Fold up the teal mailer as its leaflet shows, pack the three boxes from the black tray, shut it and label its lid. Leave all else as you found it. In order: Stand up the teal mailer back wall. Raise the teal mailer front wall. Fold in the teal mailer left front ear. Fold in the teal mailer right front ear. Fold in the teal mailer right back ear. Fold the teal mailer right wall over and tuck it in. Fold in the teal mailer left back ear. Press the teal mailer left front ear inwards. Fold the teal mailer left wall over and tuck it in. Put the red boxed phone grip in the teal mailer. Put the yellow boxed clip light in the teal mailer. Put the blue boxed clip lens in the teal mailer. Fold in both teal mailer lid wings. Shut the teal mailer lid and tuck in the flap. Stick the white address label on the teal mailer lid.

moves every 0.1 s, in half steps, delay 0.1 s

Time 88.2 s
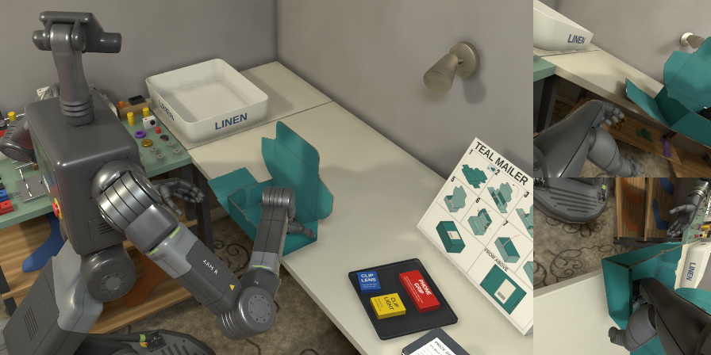C537 R517771550568570521434546560055t516516624i521590625m504582625r488580621l473584609e484740455 L433790605574541447442500419080t515501624i522405626m504406626r488405621l473407608e318731607

R494470503499522533500i500495500m500496500l500497500
R494474503499522533500i500495500e506502527
R494476503499522533500i500495500
R494478503499524533500i500496500
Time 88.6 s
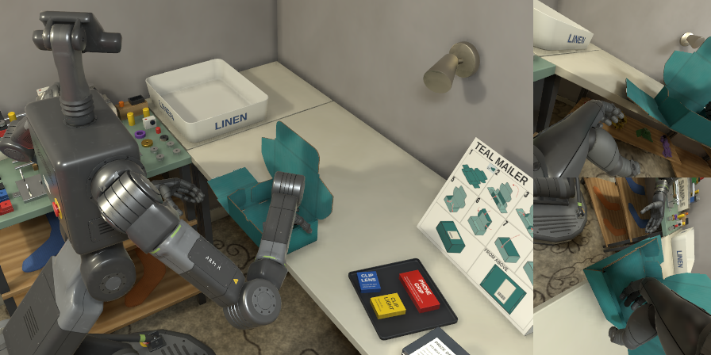C537 R515766550554584512435532569049t515517625i521584626m504577626r488577621l473580609e486739460 L433790605574541447442500419080t515501624i522405626m504406626r488405621l473407608e318731607

R494480503501524532500i500496500
R494482501501524532500i500496500
R494482503501522534500i500496500
R492482503499522533500
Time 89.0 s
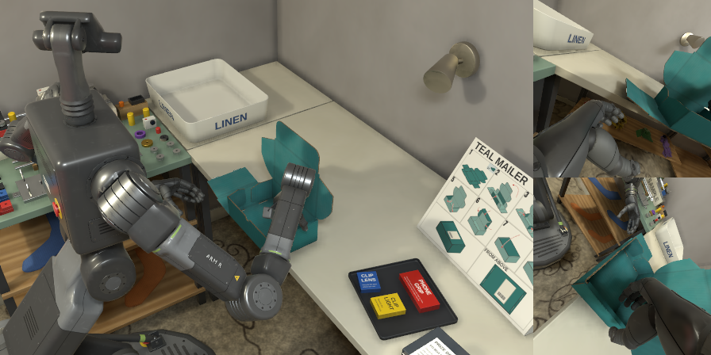C537 R513763551538592506440520578046t515517625i521580626m504577626r488577621l473579609e487739465 L433790605574541447442500419080t515501624i522405626m504406626r488405621l473407608e318731607

R491484505499524533500
R489486510501524532500
R486488514500526530500
R478498530500526526500
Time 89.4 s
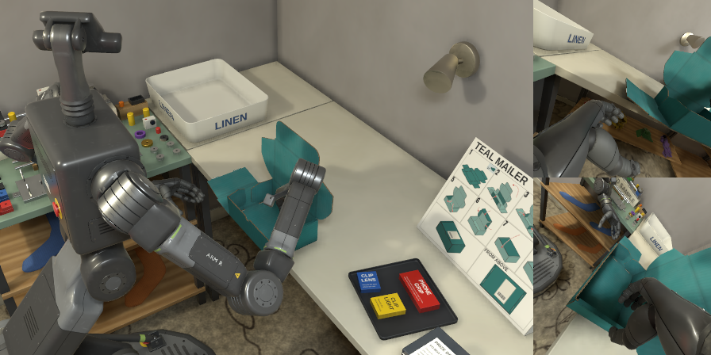C537 R510759552515599501451507587045t515517625i521577626m504577626r488577621l473579609e488739468 L433790605574541447442500419080t515501624i522405626m504406626r488405621l473407608e318731607

R465512552501526520500
R464534558502520512500
R469556549501516504500
R482574531500510500500
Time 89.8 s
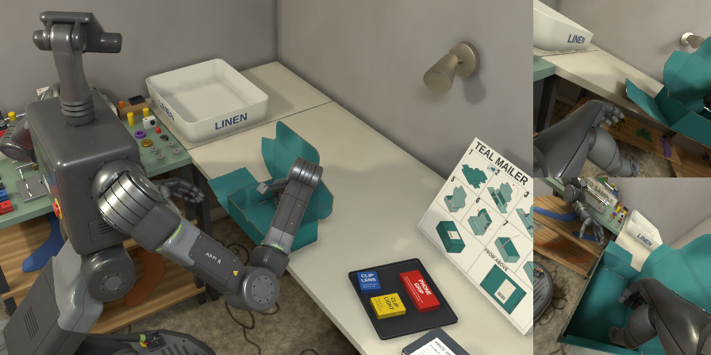C537 R503761560500600500466500594045t515517625i521577626m504577626r488577621l473579609e485743474 L433790605574541447442500419080t515501624i522405626m504406626r488405621l473407608e318731607

R490582514500506500500
R498568502
R500538500
R502510500
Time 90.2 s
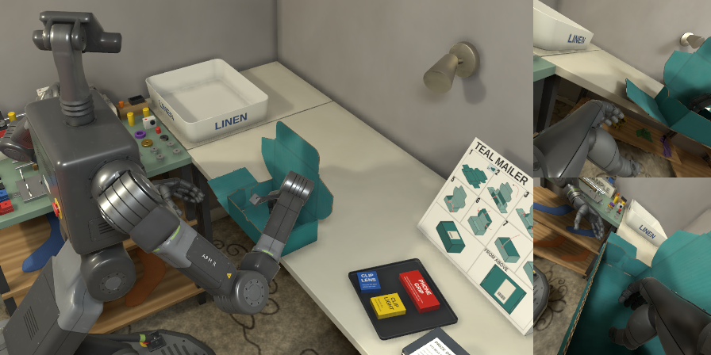C537 R501776564500600499471501596045t515517625i521577626m504577626r488577621l473579609e479747475 L433790605574541447442500419080t515501624i522405626m504406626r488405621l473407608e318731607

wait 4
R502498500
hold
hold
R502508498502500500500
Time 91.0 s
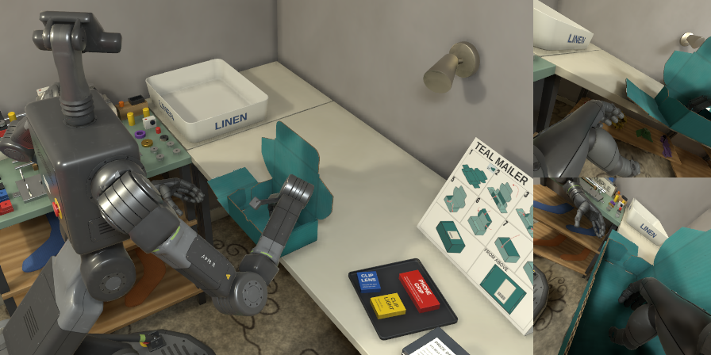C537 R501777564500600500471500596045t515517625i521577626m504577626r488577621l473579609e479747475 L433790605574541447442500419080t515501624i522405626m504406626r488405621l473407608e318731607

R502516498
R503524495502500502500
R504522497502498502500
hold
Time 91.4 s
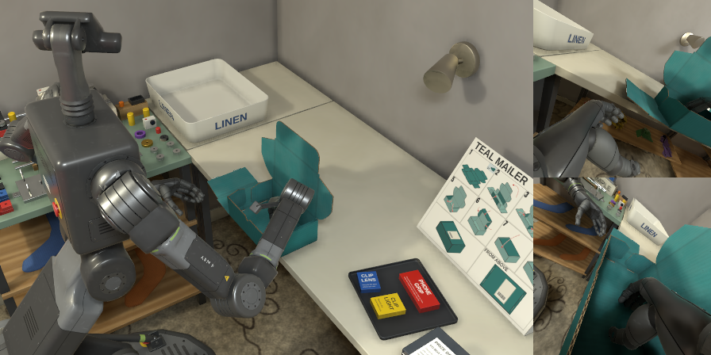C537 R501780564500600501470499596045t515517625i521577626m504577626r488577621l473579609e478748474 L433790605574541447442500419080t515501624i522405626m504406626r488405621l473407608e318731607

R502506500
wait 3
R502506498
R502512498t499499500
R502518498
R500522498
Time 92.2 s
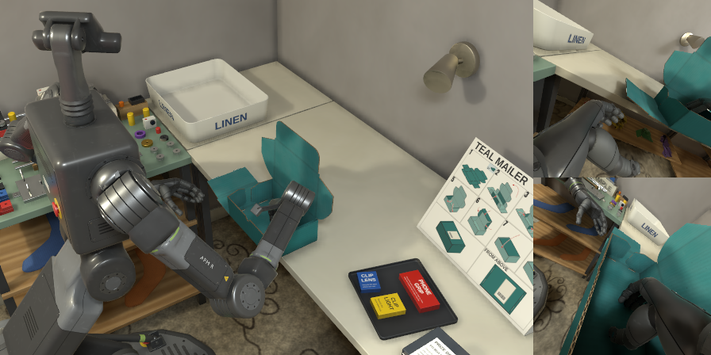C537 R501781564500600501470499595045t515517624i521577626m504577626r488577621l473579609e478748474 L433790605574541447442500419080t515501624i522405626m504406626r488405621l473407608e318731607

R502524498
R502526498t499500500
R501528496m500501500
Rt499501500
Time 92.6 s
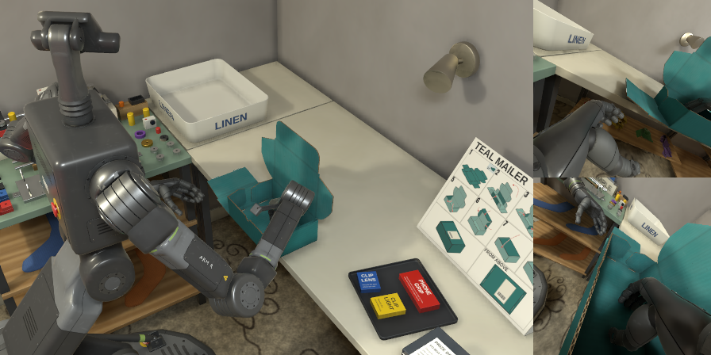C537 R501781564500600501470499595045t516515624i521576625m504576625r488577621l473579609e478748475 L433790605574541447442500419080t515501624i522405626m504406626r488405621l473407608e318731607

Ri500501500
Rt498502501
hold
Rt498503501i500501500m499502500
R501528496502500502500i500501500
hold
Ri500501500 L506498501
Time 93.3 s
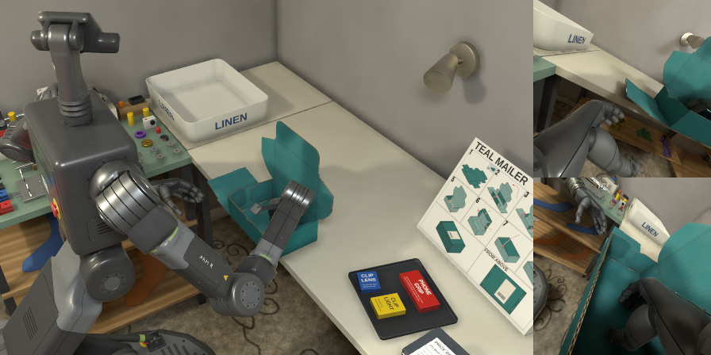C537 R501781564500600501470499595046t516516624i521577625m503578625r488577621l473579609e478748475 L433790605574541447442500419080t515501624i522405626m504406626r488405621l473407608e318731607

Rm501499500 L523494507
L542492514500498500500
Rt497503500 L554488520504496497500
L550484523506500497500
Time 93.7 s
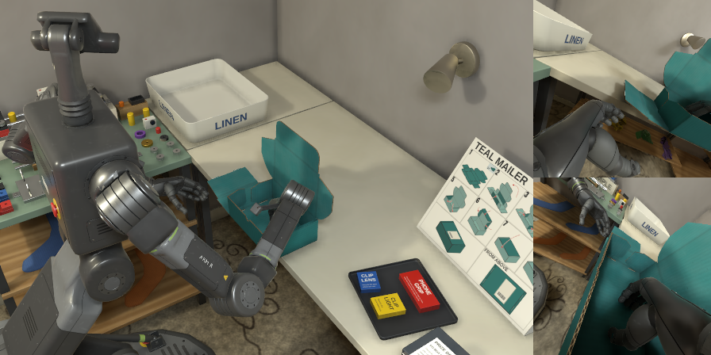C537 R501781564500600501470500595046t516516624i521577625m504577625r488577621l473579609e478748475 L437789607575540447442501418080t515501624i522405626m504406626r488405621l473407608e320733607

L533468521508514497500
L517450518508528497500
Rt496504501i500501501 L506440513508536497500
L505438509508540499500
